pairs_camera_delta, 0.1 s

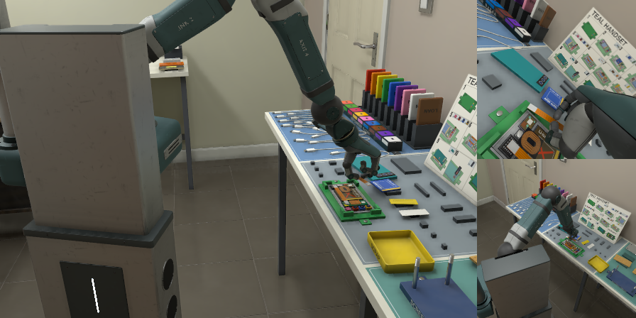R 320 56 1219, 1 92 40, 98 -8 16, 0, tips 18 34 107, 19 54 108, 7 45 65. Base. Camera 573, -3 -92 -38

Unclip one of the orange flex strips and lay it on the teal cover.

position x=+22 y=-16 z=+37 rotation rx=-0.1 ry=-3.2 rz=-1.3 grip=-1 thumb thumb_x=+1 thumb_y=+3 thumb_z=-2 index index_x=+0 index_y=-2 index_z=-1 middle middle_x=+0 middle_y=-1 middle_z=+1 | base forward=+0 left=+0 turn_left=+0.0
